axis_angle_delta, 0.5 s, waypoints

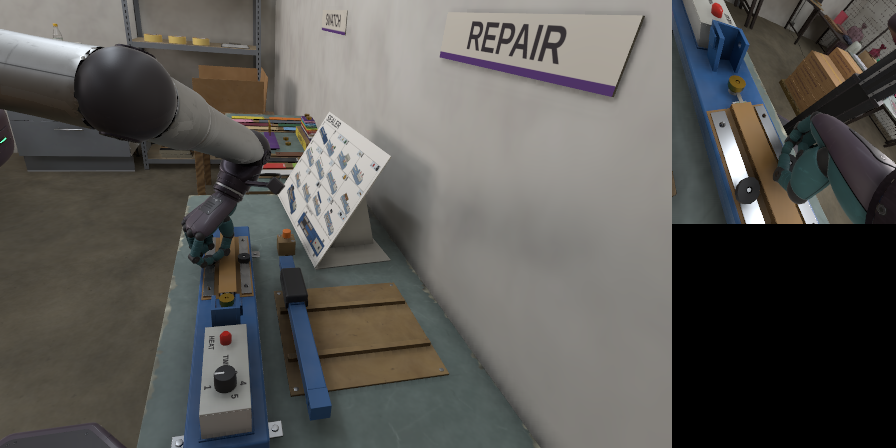R 454 73 65, 0 -1 -100, -79 -62 1, 0, tips 19 40 103, 19 54 106, 7 45 63, -11 43 56, -22 42 51. Base. Camera 497 -620 511, 25 86 -45, 97 -24 8

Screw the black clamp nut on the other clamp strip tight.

position: -0.5 1.2 0.1; rotation: 0.91 0.29 0.30 0.6; gripper: 1.8; thumb: -0.2 -1.7 0.3; index: -0.3 1.8 0.1; middle: 0.0 -0.1 1.1; ring: 0.1 -0.2 0.8; little: 0.1 -0.3 0.8
base: 0.0 0.1 0.1
